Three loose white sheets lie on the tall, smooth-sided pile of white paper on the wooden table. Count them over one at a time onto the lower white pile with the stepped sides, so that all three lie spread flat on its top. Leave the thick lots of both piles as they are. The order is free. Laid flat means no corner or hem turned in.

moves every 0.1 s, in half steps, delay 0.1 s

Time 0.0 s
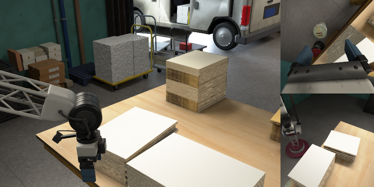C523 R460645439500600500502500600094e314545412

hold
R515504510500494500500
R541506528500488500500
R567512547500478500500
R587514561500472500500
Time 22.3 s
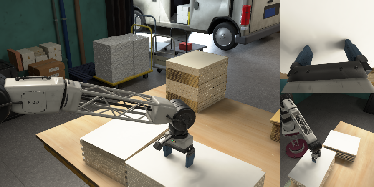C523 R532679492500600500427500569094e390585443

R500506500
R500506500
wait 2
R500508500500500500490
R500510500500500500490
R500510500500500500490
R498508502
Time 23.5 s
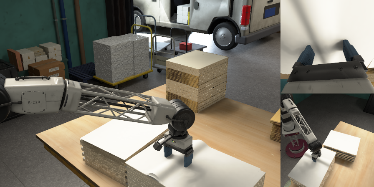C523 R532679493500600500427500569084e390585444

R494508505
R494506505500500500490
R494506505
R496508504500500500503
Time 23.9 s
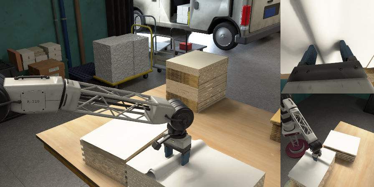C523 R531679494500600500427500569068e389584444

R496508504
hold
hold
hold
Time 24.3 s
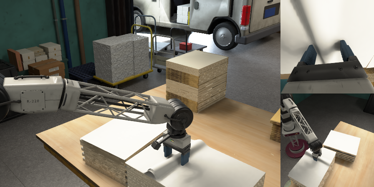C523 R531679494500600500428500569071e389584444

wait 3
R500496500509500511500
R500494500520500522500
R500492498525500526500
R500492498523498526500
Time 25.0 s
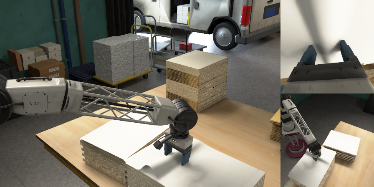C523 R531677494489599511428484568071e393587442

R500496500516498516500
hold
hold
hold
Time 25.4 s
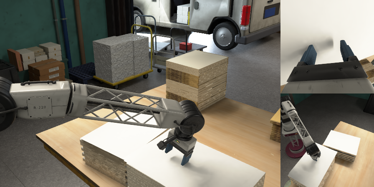C523 R531676494482597517429475566071e395588441

hold
R487482513489502489500
R475460527475502474500
R460450542466500465500
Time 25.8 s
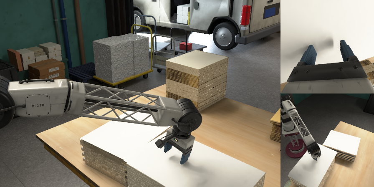C523 R528672497490599509428487569071e390584443

R453464551464500462500
R448476560462500460500
R444484562459502458500
R444492562459502458500
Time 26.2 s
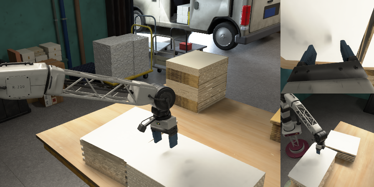C523 R518667508518597482431525568071e374575451

R444496562459500458500
R446502560460500460500
R448506556460502460500
R453510549460502460500
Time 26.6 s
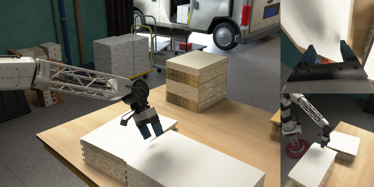C523 R507667520543579457444561556071e364572460

R462520540462500460500
R482532518466498465500
R504544498473500473500
R518542482484500484500
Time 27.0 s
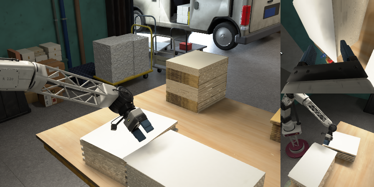C523 R503673524560554441462584538071e362576468

R522532480
R514516484498500498500
hold
hold
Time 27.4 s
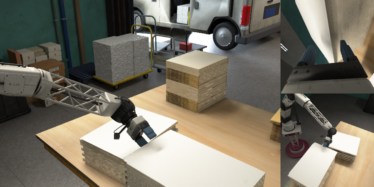C523 R506677521562550439465587535071e365578469

hold
hold
R500500500500500500460
R500500500500500500460
R500500500500500500460
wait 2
R500500500500500500460
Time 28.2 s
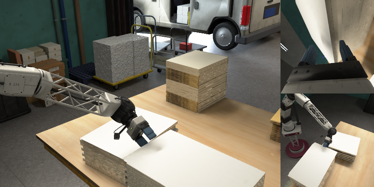C523 R506677521562550439465587535052e365578469

R500500500500500500460
R500500500500500500469
hold
hold
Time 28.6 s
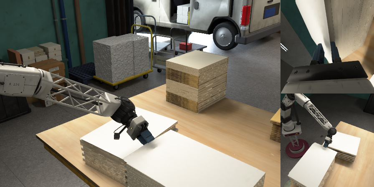C523 R506677521562550439465587535008e365578469

hold
hold
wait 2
R500468500502500502500
R500434500
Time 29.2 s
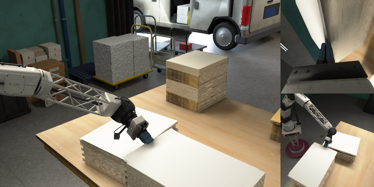C523 R506676521561550439464586535002e365578468

R502402502504500504500
R500394504505500506500
R501380508505498506500
R501378512504496504500
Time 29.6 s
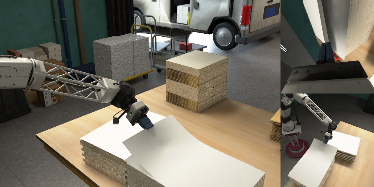C523 R506653522560554441461584538002e359571464

R502380516502496504500
R502382520502496504500
R503382526504494504500
R502384534504490504500
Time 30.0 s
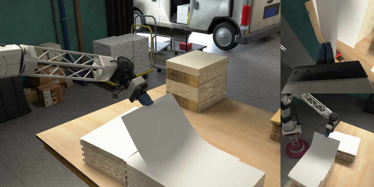C523 R506629526560557445458582539002e354567461

R503388546504488504500
R504398558502484504500
R506410576502476504500
R506424592502468504500
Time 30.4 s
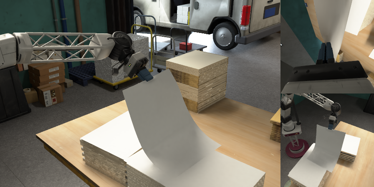C523 R507607538565560454451580535002e353567464

R506444600502460504500
R508462600502456502500
R508474598502454502500
R506476594502454502500
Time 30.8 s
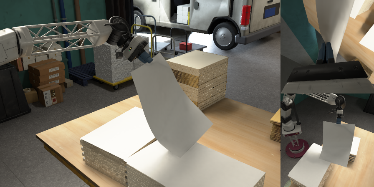C523 R509597559574563475441578520002e354569469

R506484592500454502500
R505488590500454502500
R507492588502454502500
R507492588502454502500
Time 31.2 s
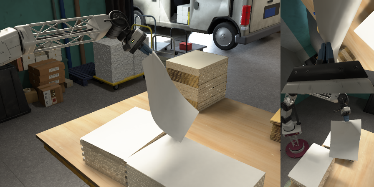C523 R510594577577564500436577500002e356572473

R507494586500454502500
R505494586500454502500
R507496584500454502500
R507498584500454502500
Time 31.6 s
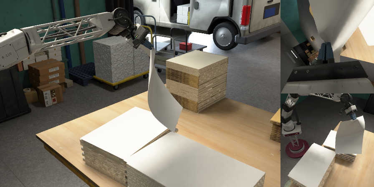C523 R511592595572565524438576479002e361577478

R506500580500454502500
R506500576500456502500
R507500568500462502500
R506502562500466500500
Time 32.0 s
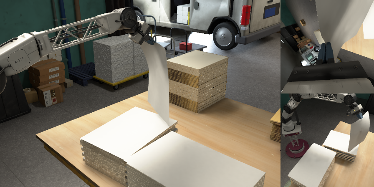C523 R512592611561566544446575461002e368586485

R506504554500470500500
R505502546500474502500
R504502538500478502500
R503502532500482500500
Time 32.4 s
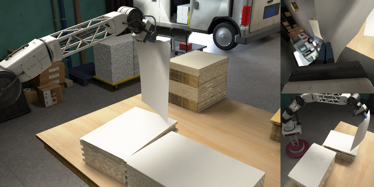C523 R513592621551567554454574451002e376596492

R503500526500486500500
R502500518500490500500
R501500508500494500500
hold
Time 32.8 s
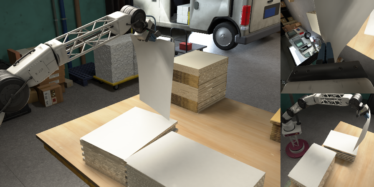C523 R513592625547567558458574448002e379602495

hold
hold
R500500500
R498506496
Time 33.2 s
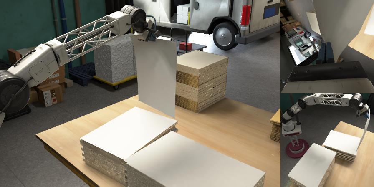C523 R513592625546567558458574448002e379602495

R486528483
R472546467
R461550452
R454548443
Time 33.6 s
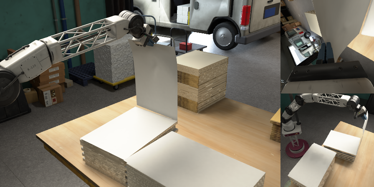C523 R509600619547567558458575448002e370589486

R449546435
R444546429498500502500
R440552426
R440562428e441434440
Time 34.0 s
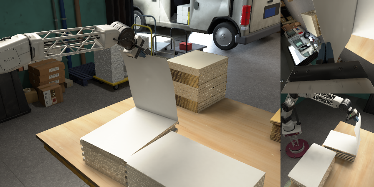C523 R497610605547567558458574448002e357573472

R442570430496498502500
R447576431
R449576433
R449582435
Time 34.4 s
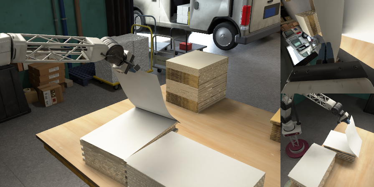C523 R486625590546568558458573447002e346562462

R449582437498500502500
R451582439
R454584441496500502500
R454586441
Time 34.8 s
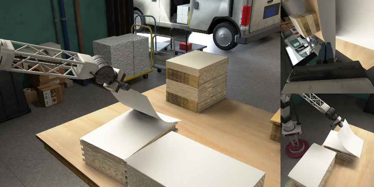C523 R475642578545569557457573446002e339558454

R454590443
R454590445
R456592448
R461596450498500502500
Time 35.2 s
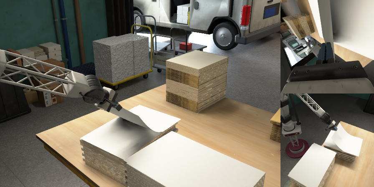C523 R466661566545569556457572446002e335556450

R463596450496500502500
R463594450e499504494
R463588454
R468578461
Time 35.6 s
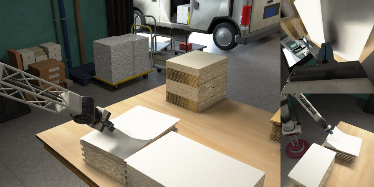C523 R458681556544571555456571445002e335558448

R475560468
R481544476
R488526485e489520491
R493512495e493514495
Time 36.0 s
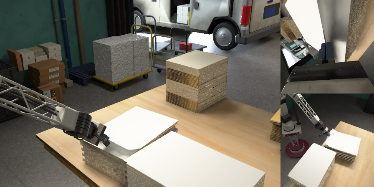C523 R454691551544571555456571445002e333562446

hold
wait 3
R500500500500500500540
R500500498500500500540
R500500500500500500540
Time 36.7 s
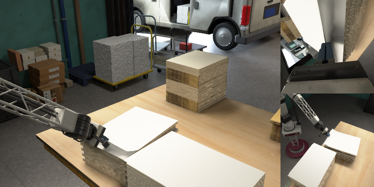C523 R454691551544571555456571445002e332563445

R500500500500500500540
R500500500500500500540
R500500500500500500540
R500500500500500500540
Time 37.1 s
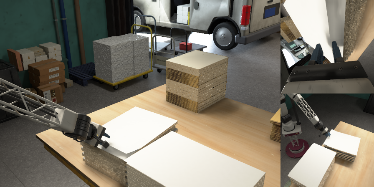C523 R454691551544571555456571445042e332563445

R500500500500500500540
R500500500500500500540
R500500500500500500540
R500500500500500500540
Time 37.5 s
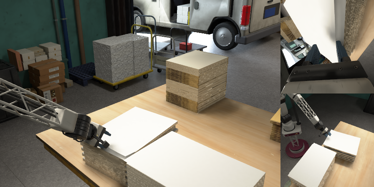C523 R454691551544571555456571445065e332563445

R500500500500500500530
R500500500
hold
hold
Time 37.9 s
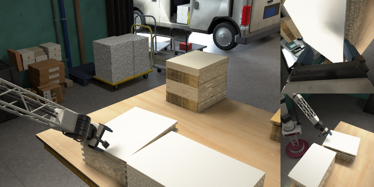C523 R454691551544571555456571445094e332563445

hold
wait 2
R500500502494500505500
R500504502489500509500
R500508502487500509500
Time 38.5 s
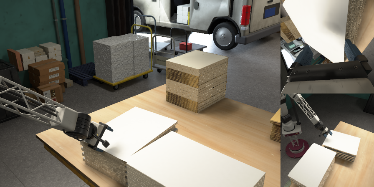C523 R454691551542574553454567443094e335560448

R502508502487500509500
R502510502485500512500
R502514502482500516500
R502516502478500518500
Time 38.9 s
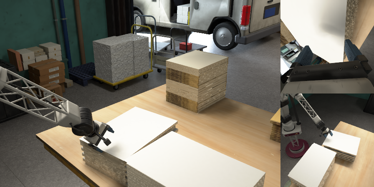C523 R454693551535582544448557436094e339557451

R504518502472500521500
R504520504468500523500
R505520506468500525500
R507518507470500523500
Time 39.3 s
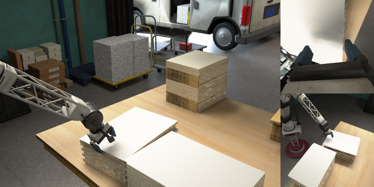C523 R454697552521594526441533426094e345561458

R509510509480500516500
R507506511489500509500
R507502511
R507502509
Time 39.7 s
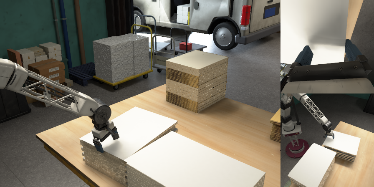C523 R456699554513598516439520424094e349565462

R507498507
hold
R500500502
hold
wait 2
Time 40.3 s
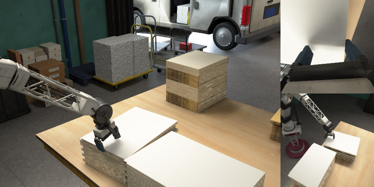C523 R457699555513598516439521424094e350565463

R492474485508504495500
R489444469513510489500
R500410460518524482500
R514402458518536482500
R528398465516546482500
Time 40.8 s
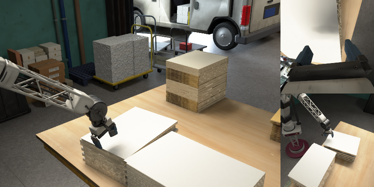C523 R456686549524594523433533434094e339557452

R539410472512550483500
R544422479508550483500
R546434479508550483500
R546452481506550481500
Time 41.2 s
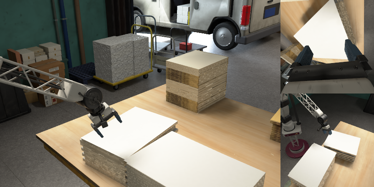C523 R464668543543588519419547464094e333553446

R546466481504550479500
R546476481504550477500
R546486481502550478500
R546496481500550478500
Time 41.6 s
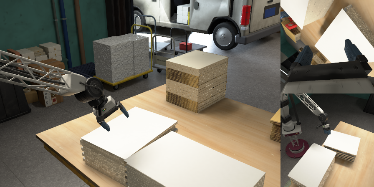C523 R474661538559580504420560495094e335554449

R546502481497550476500
R546510481494548477500
R546516479492548477500
R550522477490548477500
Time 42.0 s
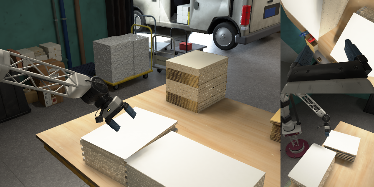C523 R484661534569570480433572520094e342560456

R553526472490550477500
R562538463488548479500
R569546452486544481500
R569550448487534487500
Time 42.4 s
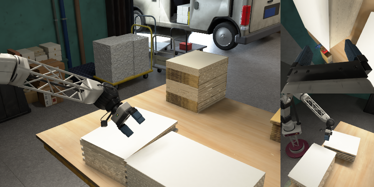C523 R496667528567557451455582534094e356570465

R559548452491522491500
R544540463495512494500
R529530473
R515514486
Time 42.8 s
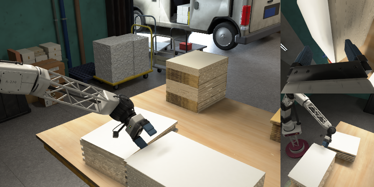C523 R507676519562550439464587535094e366577467

R504506496
R500502500
hold
hold
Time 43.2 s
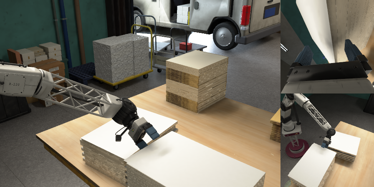C523 R508677517562550439465587535094e366577467

R500500500500500500460
R500500500500500500460
R500500500500500500460
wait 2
R500500500500500500460
R500500500500500500460
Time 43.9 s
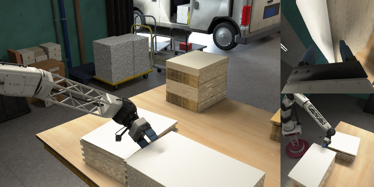C523 R508677517562550439465587535053e366577467

R500500500500500500460
R500500500500500500462
hold
hold
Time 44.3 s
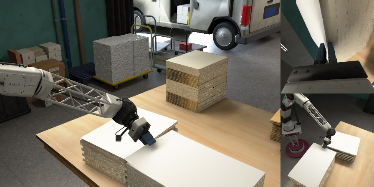C523 R508677517562550439465587535002e366577467

hold
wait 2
R500470502500500502500
R500436502502500504500
R500402504504500504500
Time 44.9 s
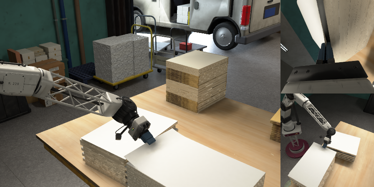C523 R508671518561551440463586536002e364575466

R500388504504500504500
R501378508504498504500
R501380510505496506500
R502380516504496504500
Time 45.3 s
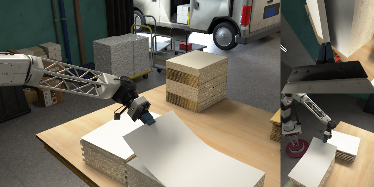C523 R508647519560555442460584538002e358569461

R500380520504496504500
R501382528502494504500
R502384534504490504500
R503392546504488504500
